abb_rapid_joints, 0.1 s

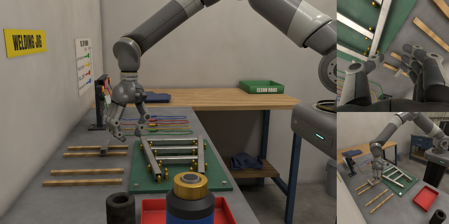R joints 44 46 28 86 -38 60 -56, 633 -257 95, 4 3 -100, 86 50 5, 45, tips 0 -35 176, 30 33 178, 0 33 178, -30 34 178. Torso joints 809. Base. Camera 548 740 417, -5 -97 -25, -100 5 0
MoveAbsJ [44.0,46.4,27.8,86.4,-38.4,60.3,-56.5], vmax, fine, tool0;
g_MoveTo 45.4;
Set_thumb [0.0,-35.5,175.9];
Set_index [30.3,33.2,178.0];
Set_middle [0.0,33.3,177.7];
Set_ring [-30.3,33.7,177.9];
Set_torso [808.7];
Set_base [0.0,0.0,0.0];

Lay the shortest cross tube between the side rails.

MoveAbsJ [41.3,49.5,25.1,79.3,-37.6,62.5,-50.1], vmax, fine, tool0;
Set_thumb [0.0,-35.7,175.9];
Set_index [30.3,32.7,178.0];
Set_middle [0.0,32.9,177.7];
Set_ring [-30.3,33.8,177.8];
